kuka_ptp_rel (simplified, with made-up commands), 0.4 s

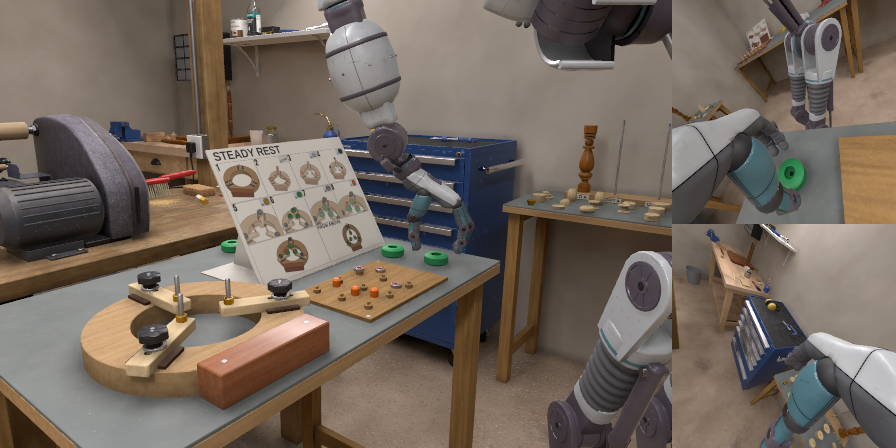R joints 113 22 -60 113 67 -115 78, 599 53 573, 0 0 -100, 100 0 0, 119, tips 21 -14 152, 30 130 154, 6 130 155. L joints -27 126 -28 132 15 17 10, 229 380 47, 1 0 -100, 17 99 1, 69, tips 21 -13 153, 34 -103 155, 9 -103 154. Torso joints 518. Base. Camera -887 663 373, 97 -5 -24, -5 -100 0

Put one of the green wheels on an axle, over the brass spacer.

R: PTP_REL {A1 -0.01, A2 0.04, A3 0.03, A4 0.07, A5 0.03, A6 -0.02, A7 0.03}
L: PTP_REL {A1 -3.37, A2 -1.63, A3 2.57, A4 -1.52, A5 -0.57, A6 -0.96, A7 -0.02}
